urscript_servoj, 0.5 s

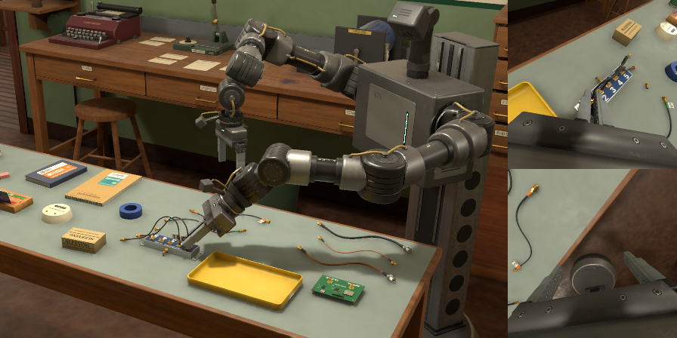R joints 116 11 -110 81 -80 27 158, 577 -123 82, 0 0 -100, 0 -100 0, 110. L joints 89 21 -85 62 -48 -20 103, 818 163 39, 71 -21 -68, -29 -96 -1, 7. Torso joints 542. Camera 1330 1507 849, -41 -82 -40, -90 45 2
servoj([2.0228, 0.1919, -1.9227, 1.4118, -1.3888, 0.4787, 2.7562]) # right
rq_move(0) # right
servoj([1.5489, 0.3722, -1.4784, 1.0760, -0.8410, -0.3470, 1.8059]) # left
rq_move(238) # left
set_torso([0.542])

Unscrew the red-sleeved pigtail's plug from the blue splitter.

servoj([2.0193, 0.1914, -1.9232, 1.4117, -1.3870, 0.4752, 2.7570]) # right
servoj([1.5448, 0.3253, -1.4626, 1.0731, -0.9065, -0.5011, 1.9844]) # left
rq_move(213) # left
set_torso([0.544])
